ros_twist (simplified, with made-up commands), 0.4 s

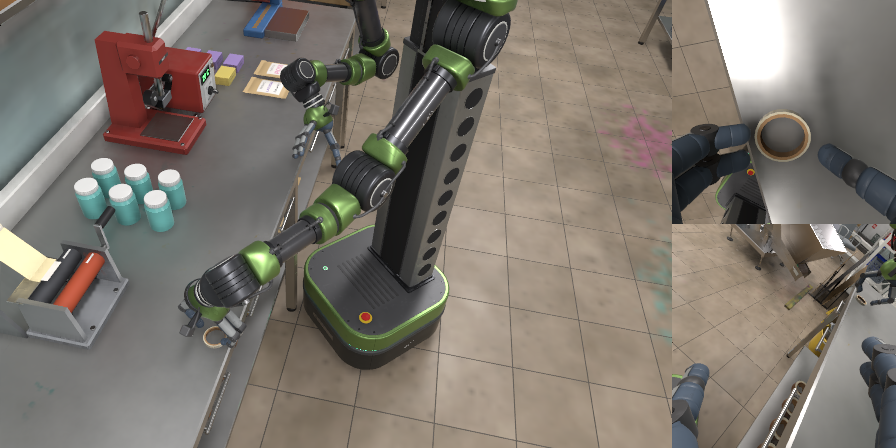R 283 -14 86, 43 75 -50, 84 -13 53, 126, tips 0 -75 146, 12 74 147, -12 74 147. L 742 294 20, -1 0 -100, 50 -87 0, 52, tips 0 35 132, 12 -34 133, -12 -34 133. Camera 905 896 980, -42 -55 -72, -83 56 6

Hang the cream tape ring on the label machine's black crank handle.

right_twist: {linear: {x: 0.000, y: 0.000, z: 0.000}, angular: {x: 0.00, y: 0.00, z: 0.00}}
right_gripper: {position: 0.126}
right_thumb: {thumb_x: 0.000, thumb_y: 0.000, thumb_z: 0.000}
right_index: {index_x: 0.000, index_y: 0.000, index_z: 0.000}
right_middle: {middle_x: 0.000, middle_y: 0.000, middle_z: 0.000}
left_twist: {linear: {x: 0.001, y: 0.000, z: -0.018}, angular: {x: 0.00, y: 0.00, z: 0.00}}
left_gripper: {position: 0.052}
left_thumb: {thumb_x: 0.000, thumb_y: 0.000, thumb_z: 0.000}
left_index: {index_x: 0.000, index_y: 0.000, index_z: 0.000}
left_middle: {middle_x: 0.000, middle_y: 0.000, middle_z: 0.000}
